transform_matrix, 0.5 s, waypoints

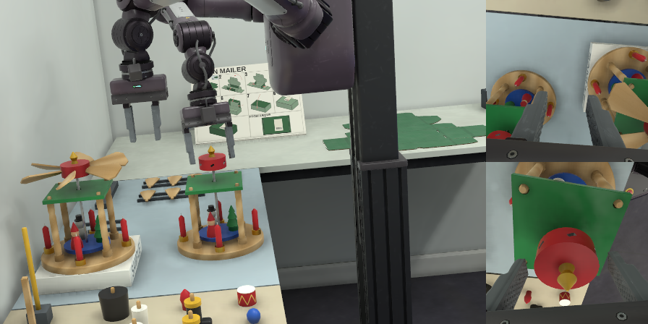R 295 96 219, -6 25 -97, -97 -24 0, 84. L 422 269 322, 0 0 -100, 100 -1 0, 40. Base. Camera 234 1754 649, -1 -96 -26, -100 3 -9
right matrix: 0.234 -0.970 -0.064 0.295 -0.938 -0.243 0.246 0.096 -0.254 0.003 -0.967 0.219; gripper: 0.084
left matrix: 0.010 1.000 0.002 0.422 1.000 -0.010 0.001 0.269 0.001 0.002 -1.000 0.322; gripper: 0.040
base: 0.000 0.000 0.000

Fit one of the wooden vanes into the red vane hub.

right matrix: 0.234 -0.970 -0.064 0.313 -0.938 -0.243 0.246 0.032 -0.254 0.002 -0.967 0.264
left matrix: 0.010 1.000 0.002 0.421 1.000 -0.010 0.001 0.268 0.001 0.002 -1.000 0.322
